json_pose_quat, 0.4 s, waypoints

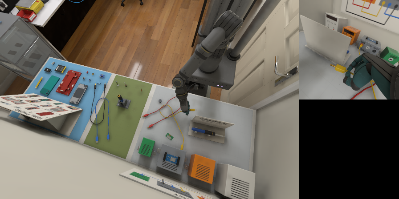R 419 -49 57, -9 43 -90, 99 9 -6, 0, tips 14 33 90, 16 45 92, 6 38 53. Base. Camera 729 -140 900, -34 -18 -92, -31 95 -7
{"arm": {"position": [0.419, -0.049, 0.057], "rotation": [0.184, -0.660, -0.716, -0.131], "gripper": 0.000, "thumb": [0.014, 0.033, 0.090], "index": [0.016, 0.045, 0.092], "middle": [0.006, 0.038, 0.053]}, "base": [0.000, 0.000, 0.000]}

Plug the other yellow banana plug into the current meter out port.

{"arm": {"position": [0.462, -0.093, 0.080], "rotation": [0.207, -0.782, -0.584, -0.069], "thumb": [0.015, 0.039, 0.087], "index": [0.017, 0.039, 0.088], "middle": [0.006, 0.038, 0.052]}, "base": [0.001, -0.001, 0.000]}
